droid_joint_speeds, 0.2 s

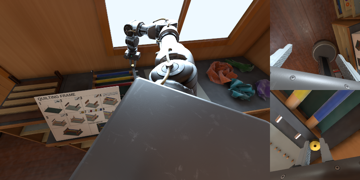R joints 67 77 -77 69 -80 -2 165, 400 -682 131, -1 0 -100, 99 11 -1, 23. L joints 135 33 -130 94 -76 35 142, 538 334 418, 0 0 -100, 0 -100 0, 110. Torso joints 863. Base. Head -64 53. Camera 82 -66 701, 26 -55 -79, -90 -44 0

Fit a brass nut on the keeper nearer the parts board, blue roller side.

[0.00, 0.00, 0.00, -0.01, 0.00, 0.01, 0.00, 0.68, 0.00, 0.00, 0.00, 0.00, 0.00, 0.00, 0.00, 0.00, 0.000, 0.000, 0.000, 0.00, 0.00, 0.00]
